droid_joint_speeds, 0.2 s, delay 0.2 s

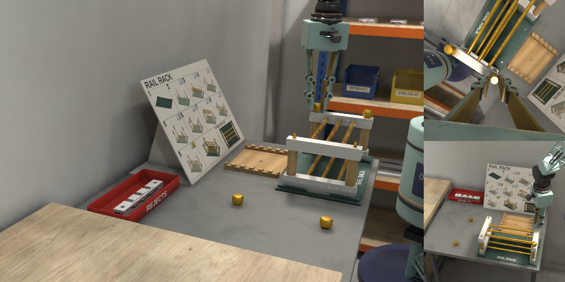R joints 34 13 131 0 36 100, 448 -279 971, 0 0 -100, 73 -68 0, 26. Torso joints 14. Base. Camera 1700 452 1316, -69 -65 -32, -69 72 3

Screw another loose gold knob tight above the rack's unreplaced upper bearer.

[0.00, 0.00, 0.00, -0.01, 0.01, 1.55, 0.91, 0.000, 0.000, 0.000, 0.00]
